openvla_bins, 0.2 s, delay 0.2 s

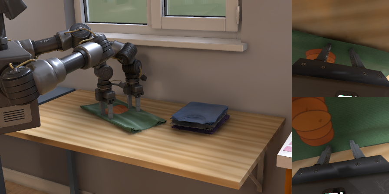R -184 82 1917, 4 95 30, 59 21 -78, 56. L -59 52 2005, 4 95 30, 60 22 -77, 56. Base. Camera 662, -4 -95 -30

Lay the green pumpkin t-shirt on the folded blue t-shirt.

128 129 128 128 128 128 131 129 130 129 128 128 128 131 128 128 128
